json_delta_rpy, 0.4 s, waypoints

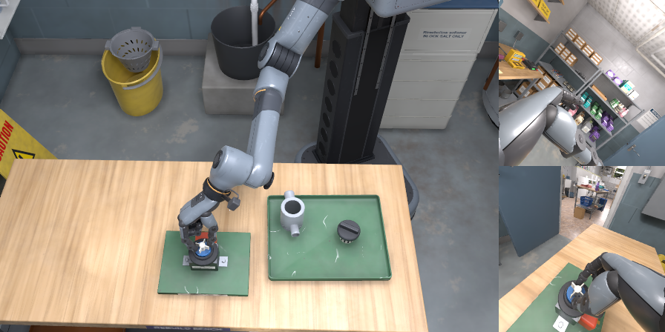R 415 -714 99, 38 -1 -93, -24 -97 -9, 10, tips 17 28 124, 25 64 125, 6 44 75, -13 40 67. L 563 23 496, 25 -96 -12, -97 -25 -2, 96, tips 17 13 122, 29 -106 123, 6 -107 125, -18 -107 121. Base. Camera 1009 -779 1222, -55 18 -81, 34 94 -2

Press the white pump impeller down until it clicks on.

{"right": {"position": {"x": -0.1, "y": -1.0, "z": 26.0}, "rotation": {"roll": -0.1, "pitch": -0.1, "yaw": 0.0}, "grip": 0.07, "thumb": {"thumb_x": -0.3, "thumb_y": 3.9, "thumb_z": -0.1}, "index": {"index_x": -1.0, "index_y": -3.6, "index_z": 0.0}, "middle": {"middle_x": 0.0, "middle_y": 0.0, "middle_z": -0.1}, "ring": {"ring_x": 0.0, "ring_y": 0.0, "ring_z": 0.6}}, "left": {"position": {"x": 0.0, "y": -0.8, "z": 0.0}, "middle": {"middle_x": 0.0, "middle_y": 0.1, "middle_z": 0.0}}}
